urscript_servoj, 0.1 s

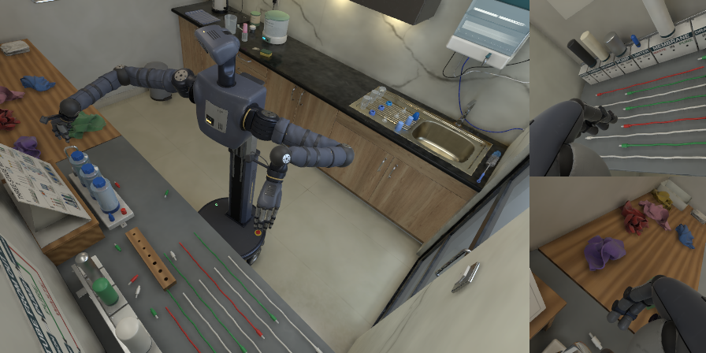R joints 65 72 -65 90 46 -92 105, 531 -565 1094, 13 3 -99, 5 -100 -2, 28, tips 15 25 124, 24 68 125, 6 68 125, -10 41 66, -21 39 60. L joints 106 107 -85 137 74 -83 49, 359 429 1211, 0 0 -100, -94 -34 0, 96, tips 15 12 123, 21 -106 124, 4 -106 125, -13 -107 122, -28 -104 102. Torso joints 828. Base. Camera 905 714 2079, -59 -32 -74, -57 81 11
servoj([1.1342, 1.2552, -1.1366, 1.5622, 0.8059, -1.6141, 1.8291]) # right
rq_move(181) # right
set_thumb([0.015, 0.025, 0.124]) # right
set_index([0.024, 0.068, 0.125]) # right
set_middle([0.006, 0.068, 0.125]) # right
set_ring([-0.010, 0.041, 0.066]) # right
set_little([-0.021, 0.039, 0.060]) # right
servoj([1.8485, 1.8679, -1.4751, 2.3929, 1.2922, -1.4516, 0.8542]) # left
rq_move(0) # left
set_thumb([0.015, 0.012, 0.123]) # left
set_index([0.021, -0.106, 0.124]) # left
set_middle([0.004, -0.106, 0.125]) # left
set_ring([-0.013, -0.107, 0.122]) # left
set_little([-0.028, -0.104, 0.102]) # left
set_torso([0.828])
set_base([0.000, 0.000, 0.0000])

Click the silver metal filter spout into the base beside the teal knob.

servoj([1.1622, 1.1675, -1.1325, 1.4877, 0.7855, -1.7593, 1.9122]) # right
set_middle([0.006, 0.069, 0.125]) # right
set_ring([-0.010, 0.041, 0.065]) # right
set_little([-0.021, 0.039, 0.059]) # right
set_base([0.000, 0.000, -0.0003])
